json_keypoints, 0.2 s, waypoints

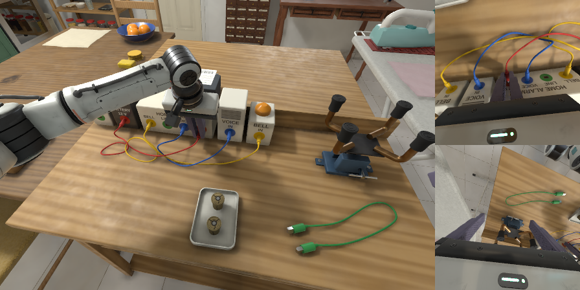R 407 -368 210, 34 7 -94, -21 98 0, 128. L 589 150 49, 29 0 -96, -1 100 0, 11. Base. Head 10 47. Camera 148 14 487, 67 12 -73, 18 -98 0
{"right": {"points": [366.7, -376.4, 322.5, 422.3, -440.6, 210.0, 391.8, -295.8, 209.5]}, "left": {"points": [553.4, 149.6, 163.5, 588.5, 165.0, 48.7, 588.7, 134.0, 48.8]}, "base": [0.0, 0.0, 0.000], "head": [0.177, 0.821]}

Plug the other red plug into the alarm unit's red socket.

{"right": {"points": [367.2, -377.1, 323.0, 423.5, -440.3, 210.2, 392.0, -295.6, 210.6]}, "left": {"points": [560.8, 149.2, 164.5, 595.7, 162.4, 49.8, 595.6, 136.3, 49.7]}}
